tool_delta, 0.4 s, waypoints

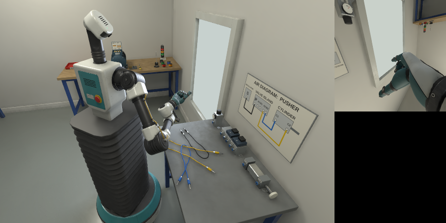R 148 554 1067, 78 -58 22, 6 42 91, 72, tips 15 -12 123, 15 106 124, 6 44 75, -10 40 66, -22 39 60. Base. Camera 892, 0 55 83, 100 1 0

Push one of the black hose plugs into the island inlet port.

R593509471500581549499t500500500i500500500m500499501r500500500l500500500 B500500500
